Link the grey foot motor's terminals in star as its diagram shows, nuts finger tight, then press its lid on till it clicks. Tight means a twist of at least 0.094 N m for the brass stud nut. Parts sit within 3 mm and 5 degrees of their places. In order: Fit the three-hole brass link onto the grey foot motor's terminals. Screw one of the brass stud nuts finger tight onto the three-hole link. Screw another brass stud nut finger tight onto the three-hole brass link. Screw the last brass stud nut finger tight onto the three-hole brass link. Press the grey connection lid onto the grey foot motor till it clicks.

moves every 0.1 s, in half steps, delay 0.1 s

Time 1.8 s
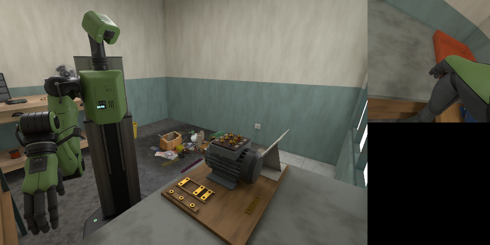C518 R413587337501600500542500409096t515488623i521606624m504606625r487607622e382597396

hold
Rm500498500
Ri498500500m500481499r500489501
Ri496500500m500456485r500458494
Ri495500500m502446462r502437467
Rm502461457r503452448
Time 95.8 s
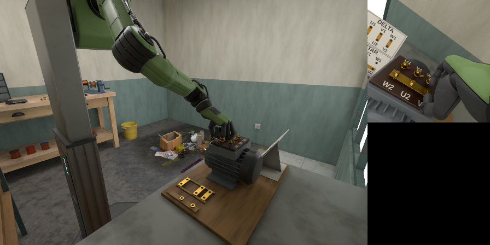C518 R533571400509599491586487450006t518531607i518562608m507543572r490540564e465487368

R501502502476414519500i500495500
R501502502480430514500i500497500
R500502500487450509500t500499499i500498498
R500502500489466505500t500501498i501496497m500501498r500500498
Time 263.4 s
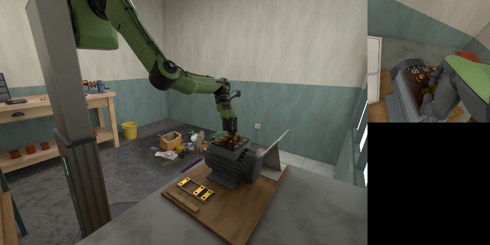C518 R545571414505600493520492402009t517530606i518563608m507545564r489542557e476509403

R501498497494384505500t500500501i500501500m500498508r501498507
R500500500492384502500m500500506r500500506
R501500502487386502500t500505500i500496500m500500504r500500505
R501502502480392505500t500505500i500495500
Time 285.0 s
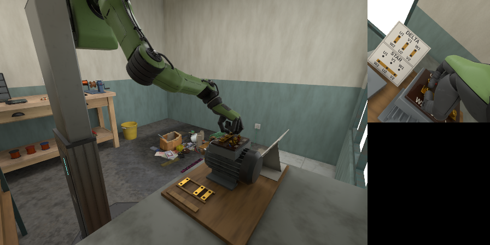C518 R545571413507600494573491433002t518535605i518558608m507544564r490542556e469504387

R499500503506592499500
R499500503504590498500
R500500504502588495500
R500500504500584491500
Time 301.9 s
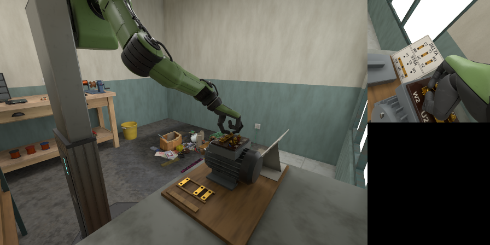C518 R546571413510598485599488489001t516535606i518558609m506544565r490541558e468495376

R497502499510526497500
R497502499508526498500
R497504499506526499500t506519488i505479485r500501499
R497504499506528499500
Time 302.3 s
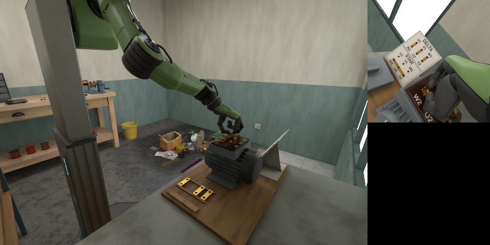C518 R546571414509599490595488471002t514535606i518558609m506545563r490542557e468498379

R497504499506530499500
R497502499506530499500
R497502499506532499500
R497504499506536499500
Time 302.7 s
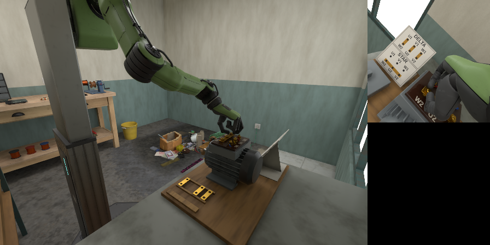C518 R546571414508599492588489454002t513535606i518558609m506545563r490543556e468501382

R498504501504540500500
R496504502504538500500t506515492i503484490
R499502503503524501500t502505498i501494498
Rt500499500i500501500
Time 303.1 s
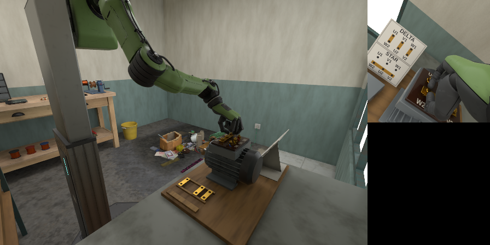C518 R545571413507600494575491435001t513535606i519558609m506545563r490543556e469504386

R499500503500504500500t500497500i499503500
R497498499500506500500t500495501i499504500
R494494496500512500500t499495500i499505500
R491492496499516498500t502496500i499506500m500499505r500498504
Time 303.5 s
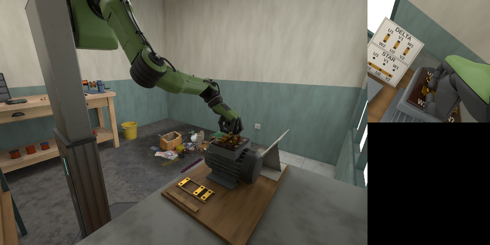C518 R545571414506600493571491430007t513531607i518561608m506545563r490543556e469505388

R491492496499520498500t503498500m500498507r500497506
R491492496499520498500t504499500m500499507r500498507
R494494496499518498500i500500499m500500506r500500506
R496496497499512498500m500501504r500500504
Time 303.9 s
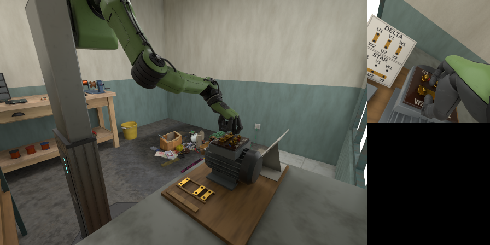C518 R543570413506600492561490421011t516528607i517566608m506543570r490540563e470505389

R499498498500506500500m500501503
hold
Rm500500501
hold
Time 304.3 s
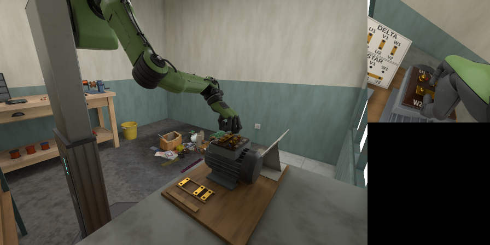C518 R543569412507599492558490419012t517528606i517566608m506544574r490540566e470505390

R498498501
R498492501499500498500
R500482500497500499500
R499464498494500496500
R500452500493500495500
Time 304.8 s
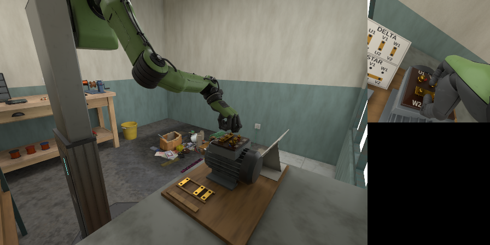C518 R543567412507599491558488419012t517528606i517566608m506543574r490540566e470504388

R498464501
R500484500497500499500
hold
hold
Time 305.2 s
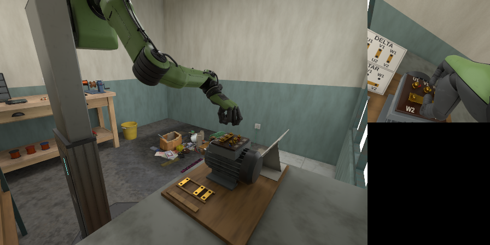C518 R543561412509599488558485420012t517528606i517566608m506543574r490540566e471502387

hold
Rt501497504i500504506m500500504
Rt501487513i500516515m499505522
Rt500474517i502530516m498528543
Rt499470512i503530509m499552543
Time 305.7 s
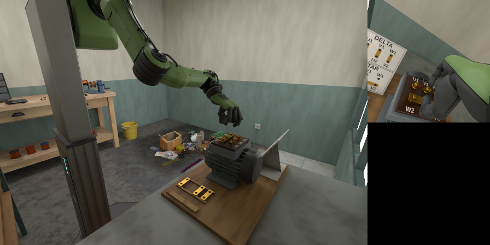C518 R543561412509599488558485420020t518523612i517573616m506543583r490540566e471502387

Rt500475503i506520501m501554524
Rt498487499i505509499m502535506
Rt498493499m501515500
Rm501505500
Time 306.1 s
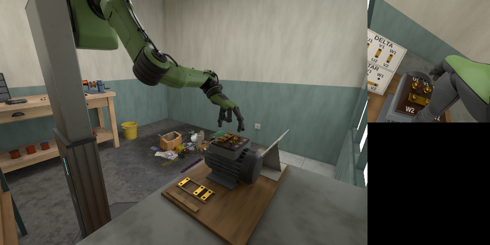C518 R543561412509599488558485420096t516490624i523605625m506604625r490540566e471502387

hold
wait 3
R501496502
R501492502
hold
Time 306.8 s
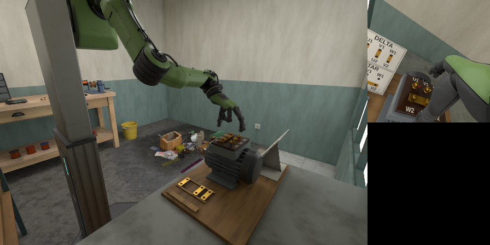C518 R543560412509599488558485420096t515488623i524606624m507606626r490540566e471502387

R500496500500500500500
hold
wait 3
B503500495
B510500481
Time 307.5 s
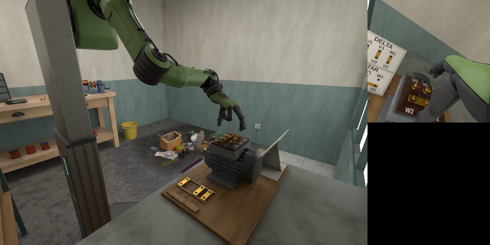C518 R543560412509599488557484420096t515488623i524606624m507606626r490540566e472502387

R500500500 B519499463
R502502499 B528499449
B534498442
B536498439
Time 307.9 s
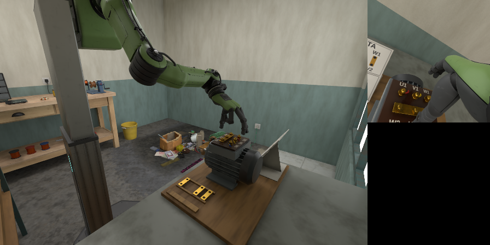C518 R543560399508599486547484413096t515488623i524606624m507606626r490540566e470502382

R501500502500502500500 B535498439
B530499447
R496500498500500500500 B522500460
B512500477
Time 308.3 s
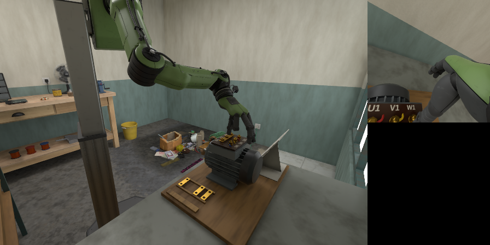C518 R544560383505599485531484406096t515488623i524606624m507606626r490540566e468502379

R497498500 B507500490
R499496501 B514500495
B530500493
B546500492
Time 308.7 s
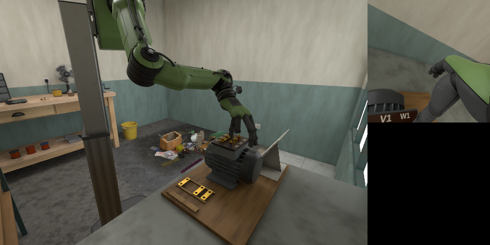C518 R545559381505599485529484406096t515488623i524606624m507606626r490540566e472502381

B555500493
B558500493
B555500492
B545500493
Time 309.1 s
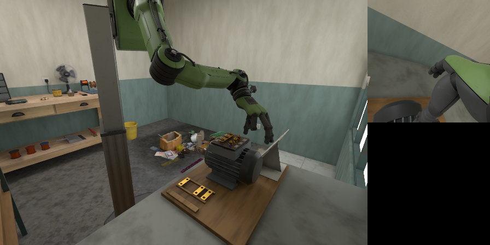C518 R565560389504599485527484405096t515488623i524606624m507606626r490540566e490502390

B531500495
B514500498
hold
hold
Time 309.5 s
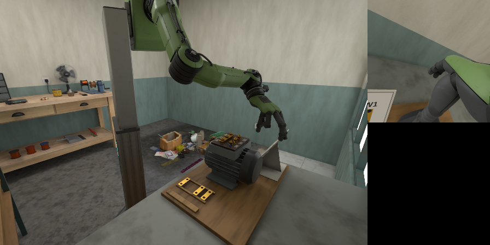C518 R574560392504599485526484405096t515488623i524606624m507606626r490540566e497502393

hold
hold
hold
hold
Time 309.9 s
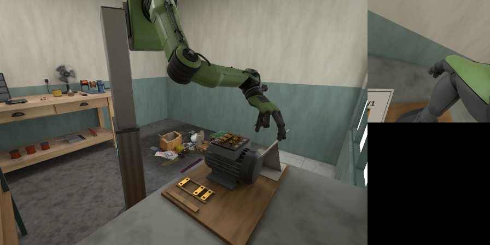C518 R572560392505599485526484405096t515488623i524606624m507606626r490540566e497502393

hold
hold
hold
hold
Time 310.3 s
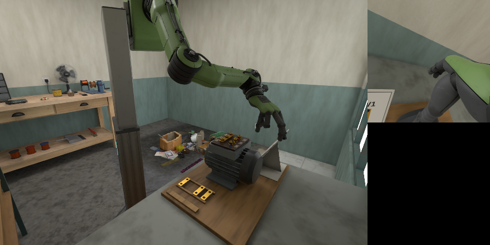C518 R572560391504599485526484405096t515488623i524606624m507606626r490540566e497502393

hold
hold
hold
hold
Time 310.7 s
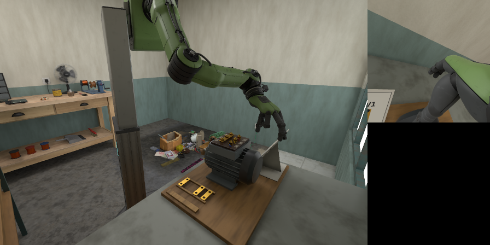C518 R572560391504599485526484405096t515488623i524606624m507606626r490540566e497502392

hold
hold
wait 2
R496496516503510497500t500511502i500489502m500493500
R493492534507520495500t500517502i500484502m500488500
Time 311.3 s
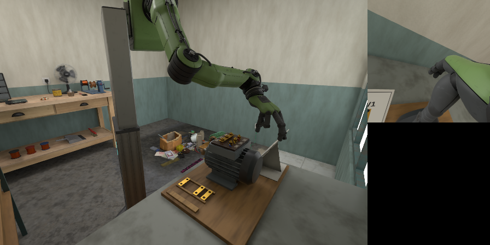C518 R572560392505599486523485404096t515491624i524603625m507604626r490540566e497503393

R491492554510528495500i500486501m500489500
R490498564513532495500t499510500i500490500m500489500
R489508571517536494500t499509500i500491500m500488500
R489514574518536492500t500511500i500490500m500488500
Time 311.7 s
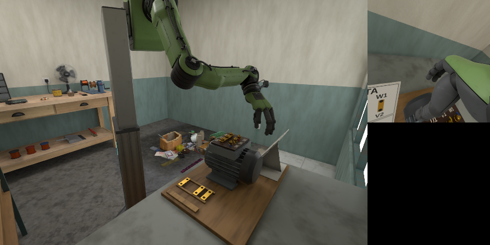C518 R570559403506600492505492400067t515506625i524587626m506591626r490540566e499507399

R488522578519536491500t500510500i500490500m500488500
R486528580521534489500t500508499i500489499m500488499
R486532580519532488500t500509499i500494499m500493499
R486532580519534488500t500503500i500495500m500495500
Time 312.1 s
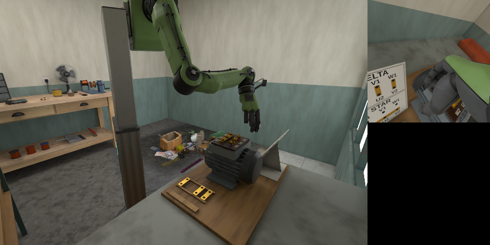C518 R568565421514599505477508403038t515520624i524572625m506574625r490540566e499516414

R487534576518536489500t500503500m500496500
R489536571517536491500i500499500m500499500
R490538567513536495500t501513497i499494498m500494498r500500498
R491540565511538500500t500504500i500497500m500498500r500500501
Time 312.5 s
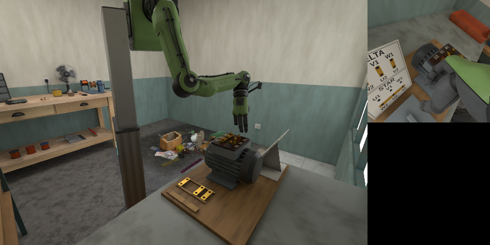C518 R565572436522597511454521413029t515525624i523569625m506570624r490540565e498521425

R493544561507540504500t501509498i500495499m500495499r500500498
R495542553503538508500t500494501i501503501m500502501r500500501
R497534538499528513500
R498524526498520511500
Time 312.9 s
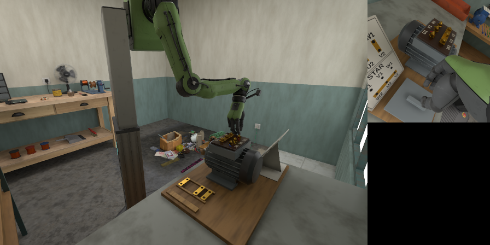C518 R564579445521597509434521427025t516528623i524568625m506568625r490540565e501522435

R498514511499510507500
hold
hold
R499498501500500500500
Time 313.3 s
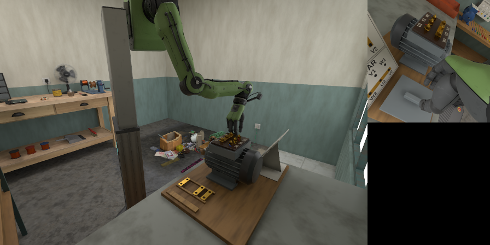C518 R564582447517598507429517432031t515523624i524570626m506570625r490540566e505522440

hold
R501502501
R501510501e500510500
R500526500e500526500
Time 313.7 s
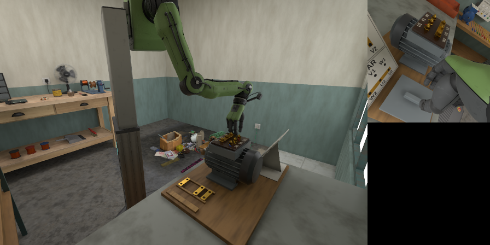C518 R564582448517598507429517432031t515523624i524570626m506570625r490540566e505522440

R500540500e500540500
R500544500e500544500
R500536500e500540500
R500520500e499524499
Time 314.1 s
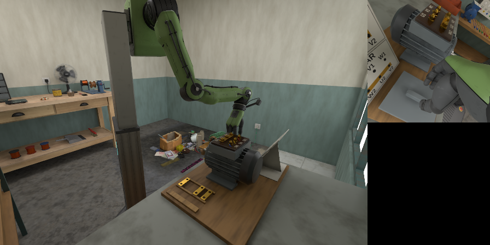C518 R564590448517598507429517432031t515523624i524570626m506570625r490540566e505528440

hold
hold
hold
hold
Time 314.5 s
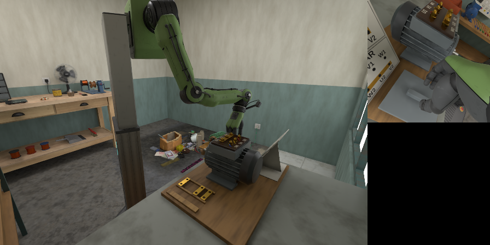C518 R564591448517598507429517432031t515523624i524570626m506570625r490540566e505531440

R508512500499498513500
R514524499500496527500
R517524502501496534500
R511520502503496532500
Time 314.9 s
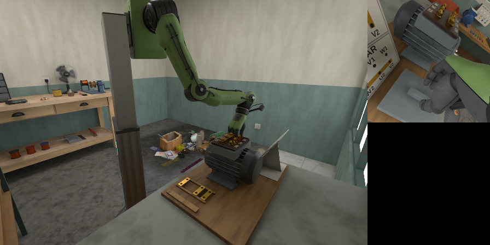C518 R565595447505600507429508431031t515523624i524570626m506570625r490540566e511529443

R504524501
R499530499503498506500
R496528499
R499518499501500499500
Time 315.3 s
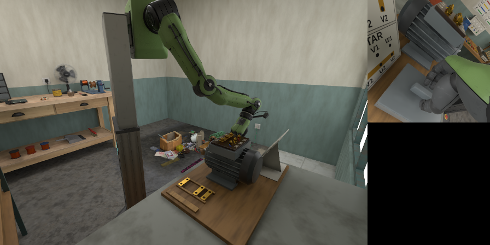C518 R565600448493599509429501429031t515523624i524570626m506570625r490540566e520525448

R500510500
hold
hold
Rt500504500i500495500m500496500
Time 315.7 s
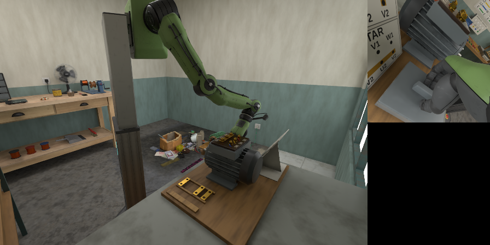C518 R565602448494599509429502429031t515523624i524570626m506570625r490540566e521524448

Rt500505500i500494500
Ri500494500m500495500
Rt500504500i500494500m500495500
Rt500503500i500494500m500495500
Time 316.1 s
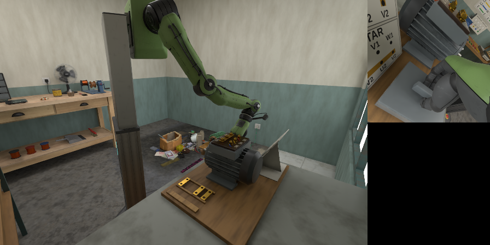C518 R565602448494599509429502429021t515528624i524563626m506565625r490540566e521524448

Rt500504500i500494500m500495500
Rt500504500i499499499m500495500
Rt499504500m500495500
Rt500499500m500495500
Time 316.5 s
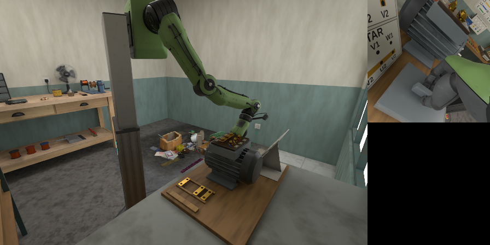C518 R565602448494599509429502429012t515532625i523559625m506558626r490540566e521524448

Rt500505498i500496499m500498498
Rt501512496i499492499m499495497r500500497
Rt502518494i499491498m499494496
Rr500500497
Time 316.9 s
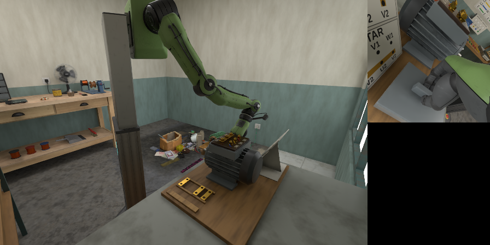C518 R565602448494599509429502429010t515532624i523557625m506558625r490540564e521524448

R500496500i499492497m500493497r500500497
R500490500
R501478501499500501500r500500497
R501472501
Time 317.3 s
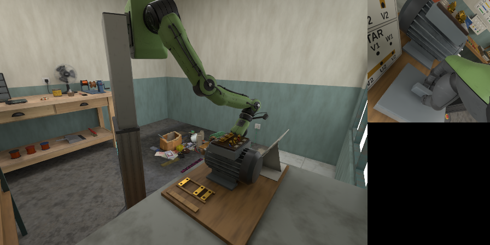C518 R565600448494599509429501429009t515533624i524557625m507557625r490540560e520525448

R500478500i498492497r500501497
hold
hold
Rr500501499
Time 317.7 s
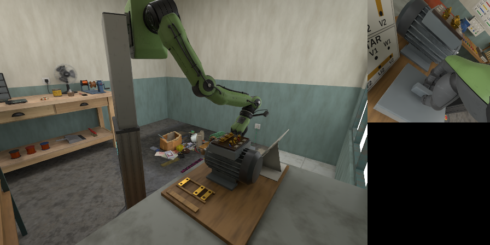C518 R565597447493599508429501429009t515533624i524557625m507557625r490541557e519525447

R501498501
R501488501e501488501
R499472501t502516495r500501499e501472501
R499458501e501456501
R499454501e501454501
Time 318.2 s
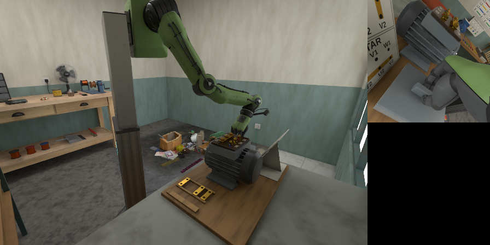C518 R566593448493599508429501429009t515533624i524557625m507557625r490543556e519520447

R500460500e501462501
R500478500e500478500
hold
hold
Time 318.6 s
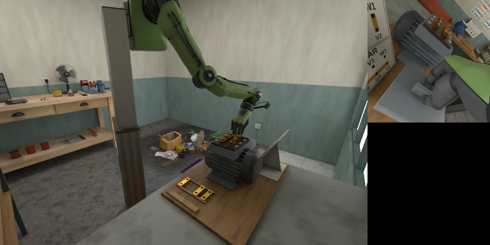C518 R565587448493599508429501429009t515533624i524557625m507557625r490543556e520515447

hold
hold
R499492499503494497500
R500486497507484493500
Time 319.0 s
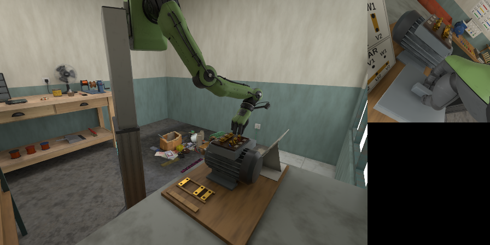C518 R566587448493599508429501429009t515533624i524557625m507557625r490543556e519515447

R500478494509476487500
R497472494512470484500
R493466493512468484500i498491496
R493464493509466484500
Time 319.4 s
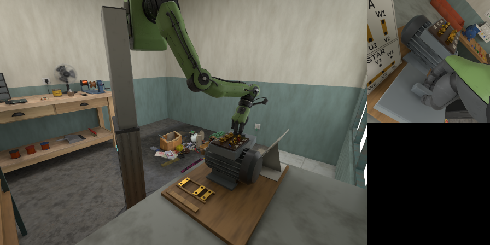C518 R566583447499599514441511420009t515533624i524557625m507557625r490543556e512519442

R494462492509466484500
R495460493508464486500
R494456492505464488500
R494454492504464490500
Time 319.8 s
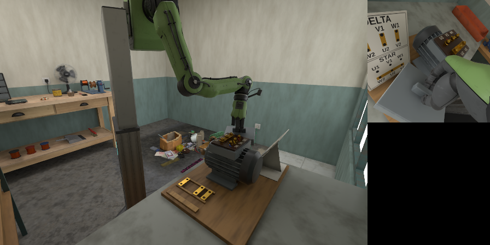C518 R565575445506597522468522408009t515533624i523557625m507557625r490543556e500521431

R495454490502462491500
R495454487498462493500
R494454486497462494500
R494454483494464495500
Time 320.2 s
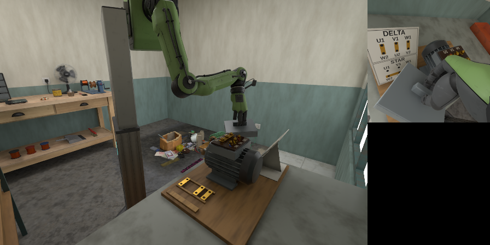C518 R563565443506597524494524403009t515533624i523557625m507557625r490543556e495521423

R492454482494464495500
R491452478491464495500
R489452474487464496500
R486454468486464498500
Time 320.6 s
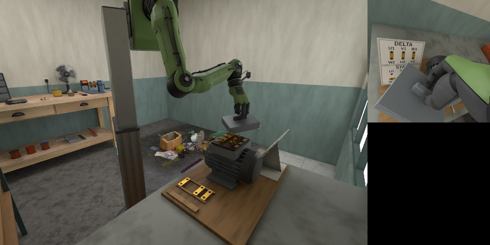C518 R562556438504598519521518404009t515533624i523557625m507557625r490543556e492517414

R481456461482466499500
R477460451479468499500
R469466436475472501500
R462474424472476501500
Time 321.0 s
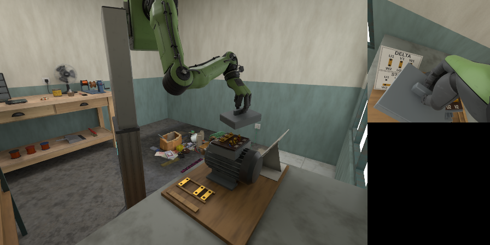C518 R559548431501600509541507409009t515533624i523557625m507557625r490543556e490513404

R459488418473476500500
R459500421474472498500
R463510428482468499500
R471518437486466501500
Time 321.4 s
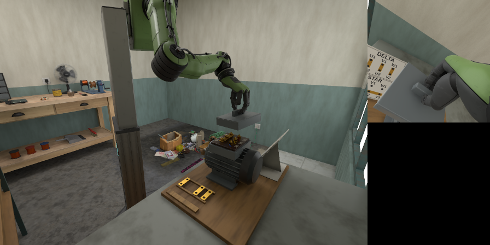C518 R550546412503599488559489420009t515533624i523557625m507557625r490543556e484491380

R478520453492470503500
R485516469496478504500
R491508486
R497502497499498501500
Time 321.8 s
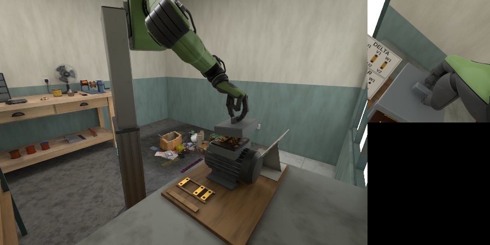C518 R546549402504599483574486434009t515533624i523557625m507557625r490543556e488474371

hold
hold
hold
hold
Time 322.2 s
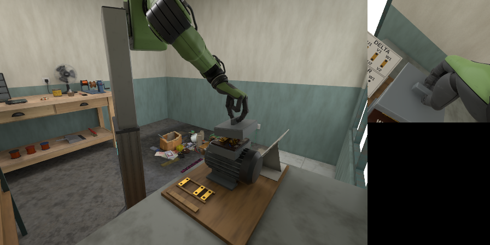C518 R546549402503598483574486434009t515533624i523557625m507557625r490543556e487474371

R492504509500500503500
R485508516503502506500
R484512515503502506500
R489516509503502506500
